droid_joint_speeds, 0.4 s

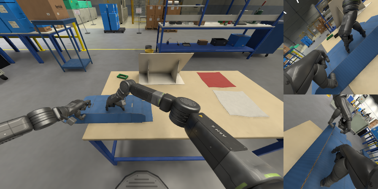R joints 77 -6 -80 51 92 -58 -42, 509 183 14, 1 2 -100, -1 100 2, 70, tips 15 -13 122, 16 100 125, 6 44 74, -10 40 66, -21 39 59. L joints 83 85 -100 120 36 -27 53, 466 337 49, 27 -7 -96, -93 24 -28, 26, tips 18 -19 106, 17 -76 108, 6 -44 74, -10 -40 67, -21 -39 60. Torso joints 241. Base. Head 0 39. Camera 117 1 534, 72 0 -69, 0 -100 0

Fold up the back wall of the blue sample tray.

[0.00, 0.00, 0.00, 0.00, 0.00, 0.00, 0.00, 0.43, 0.000, 0.000, 0.000, 0.000, 0.000, 0.000, 0.000, 0.000, 0.000, 0.000, 0.000, 0.000, 0.000, 0.000, 0.000, -0.01, 0.07, 0.01, 0.09, -0.04, -0.05, 0.03, 0.75, 0.003, 0.000, 0.000, 0.000, 0.000, 0.000, 0.000, 0.000, 0.000, 0.000, 0.000, 0.000, 0.000, 0.000, 0.000, 0.000, 0.000, 0.000, 0.000, 0.00, 0.00]
